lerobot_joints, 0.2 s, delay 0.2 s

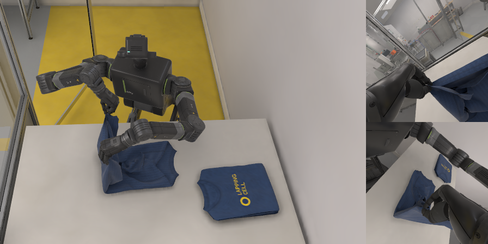R joints 117 24 -59 99 115 -96 -23, 393 -29 1097, 22 -15 -96, -24 95 -21, 0, tips 15 39 124, 16 54 125, 7 46 63, -10 43 55, -22 42 50. L joints 111 28 -65 68 103 -72 -16, 623 70 1099, 13 -21 -97, -49 84 -25, 0, tips 14 -43 124, 22 -51 126, 2 -49 126, -13 -47 121, -27 -49 109. Torso joints 172. Base. Camera 1472 562 2465, -64 -14 -76, -30 95 8
{"right_j1.pos": 116.8, "right_j2.pos": 24.2, "right_j3.pos": -59.3, "right_j4.pos": 98.6, "right_j5.pos": 114.5, "right_j6.pos": -96.3, "right_j7.pos": -22.6, "right_grip.pos": 0, "right_thumb_x.pos": 15.4, "right_thumb_y.pos": 38.9, "right_thumb_z.pos": 123.6, "right_index_x.pos": 16.2, "right_index_y.pos": 54.4, "right_index_z.pos": 125.1, "right_middle_x.pos": 6.8, "right_middle_y.pos": 45.6, "right_middle_z.pos": 62.5, "right_ring_x.pos": -9.8, "right_ring_y.pos": 43.0, "right_ring_z.pos": 55.5, "right_little_x.pos": -21.9, "right_little_y.pos": 42.3, "right_little_z.pos": 50.4, "left_j1.pos": 111.3, "left_j2.pos": 28.3, "left_j3.pos": -65.1, "left_j4.pos": 68.3, "left_j5.pos": 102.7, "left_j6.pos": -72.1, "left_j7.pos": -16.0, "left_grip.pos": 0, "left_thumb_x.pos": 13.9, "left_thumb_y.pos": -42.6, "left_thumb_z.pos": 123.9, "left_index_x.pos": 21.7, "left_index_y.pos": -51.3, "left_index_z.pos": 125.9, "left_middle_x.pos": 1.6, "left_middle_y.pos": -49.2, "left_middle_z.pos": 126.3, "left_ring_x.pos": -12.9, "left_ring_y.pos": -47.2, "left_ring_z.pos": 121.2, "left_little_x.pos": -27.5, "left_little_y.pos": -48.9, "left_little_z.pos": 109.3, "t1.pos": 171.9, "forward.pos": 0.0, "left.pos": 0.0, "turn_left.pos": 0.0}

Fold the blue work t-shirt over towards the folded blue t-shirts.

{"right_j1.pos": 116.6, "right_j2.pos": 29.9, "right_j3.pos": -58.3, "right_j4.pos": 101.9, "right_j5.pos": 115.3, "right_j6.pos": -97.4, "right_j7.pos": -20.1, "right_grip.pos": 0, "right_thumb_x.pos": 16.6, "right_thumb_y.pos": 51.7, "right_thumb_z.pos": 118.8, "right_index_x.pos": 18.3, "right_index_y.pos": 40.9, "right_index_z.pos": 119.7, "right_middle_x.pos": 6.7, "right_middle_y.pos": 45.3, "right_middle_z.pos": 61.9, "right_ring_x.pos": -9.9, "right_ring_y.pos": 43.1, "right_ring_z.pos": 55.3, "right_little_x.pos": -22.2, "right_little_y.pos": 42.4, "right_little_z.pos": 50.1, "left_j1.pos": 112.6, "left_j2.pos": 20.2, "left_j3.pos": -66.7, "left_j4.pos": 60.9, "left_j5.pos": 104.5, "left_j6.pos": -71.5, "left_j7.pos": -20.1, "left_grip.pos": 0, "left_thumb_x.pos": 19.0, "left_thumb_y.pos": -75.5, "left_thumb_z.pos": 106.2, "left_index_x.pos": 18.8, "left_index_y.pos": -29.9, "left_index_z.pos": 115.4, "left_middle_x.pos": 4.7, "left_middle_y.pos": -38.5, "left_middle_z.pos": 119.9, "left_ring_x.pos": -12.9, "left_ring_y.pos": -47.1, "left_ring_z.pos": 121.1, "left_little_x.pos": -27.6, "left_little_y.pos": -48.8, "left_little_z.pos": 109.3, "t1.pos": 171.5, "forward.pos": -2.7, "left.pos": 4.5, "turn_left.pos": 3.9}
